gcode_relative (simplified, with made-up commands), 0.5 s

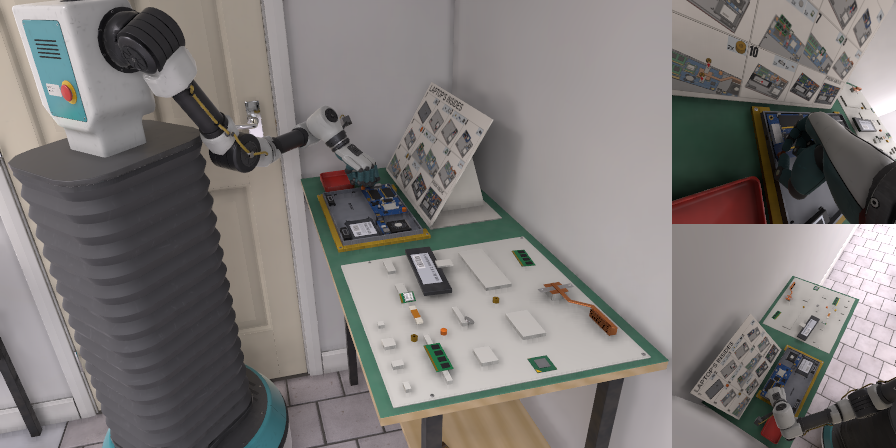R 517 -321 19, 1 0 -100, 11 -99 0, 0, tips 17 37 104, 19 56 106, 6 43 73, -10 40 65, -21 39 59. Base. Camera -667 -1105 642, 71 54 -46, 57 -82 -7

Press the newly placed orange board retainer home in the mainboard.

G91 G1 X-3.2 Y0.9 Z-14.7 A0.0 B-0.1 C0.0 S0.3
M100 (thumb) -0.2 1.4 -1.0
M100 (middle) 0.2 -0.1 -3.8
M100 (ring) -0.1 0.1 -3.5
M100 (little) -0.1 1.1 -2.9
